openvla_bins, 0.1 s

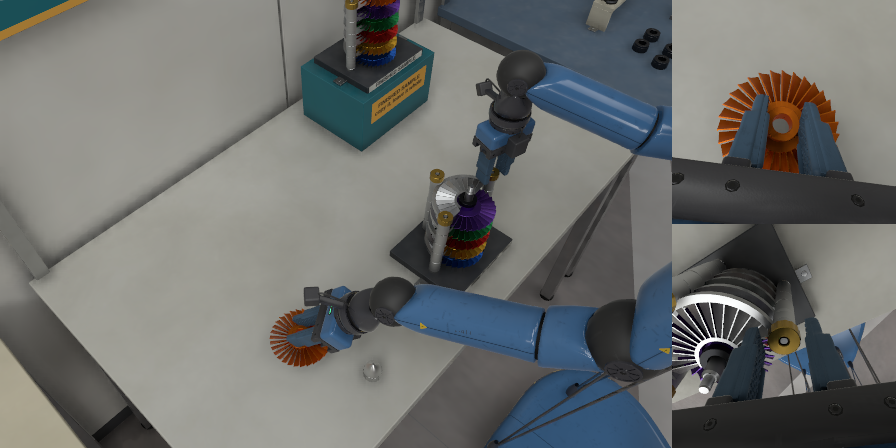R 298 -101 1114, 1 62 78, 87 -39 30, 38. L -64 187 1034, -68 31 66, 23 -77 60, 29. Base. Camera 1004, -1 -62 -78

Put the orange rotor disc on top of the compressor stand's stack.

128 128 128 128 128 128 0 128 128 128 128 128 128 0 128 128 128
